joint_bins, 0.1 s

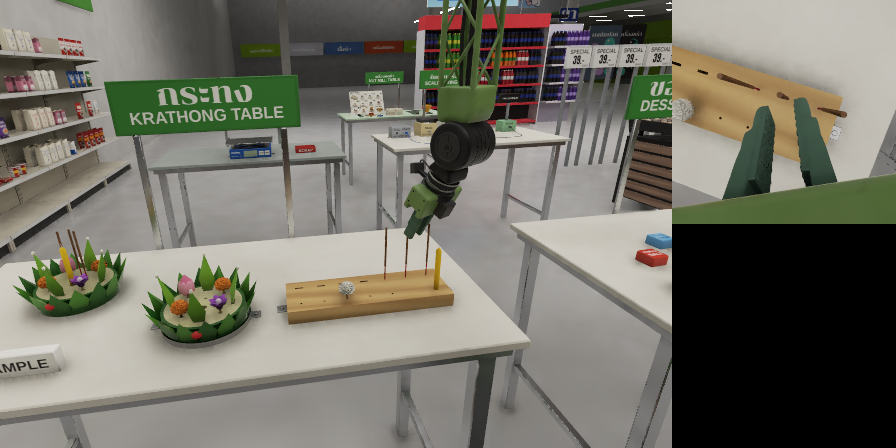R joints 11 45 135 0 -27 0, 719 -134 140, 45 -9 -89, -20 -98 0, 20. Torso joints 816. Base. Camera 327 597 490, 60 -71 -36, -77 -63 -3

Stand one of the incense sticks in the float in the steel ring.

128 131 126 128 127 128 49 128 128 128 128
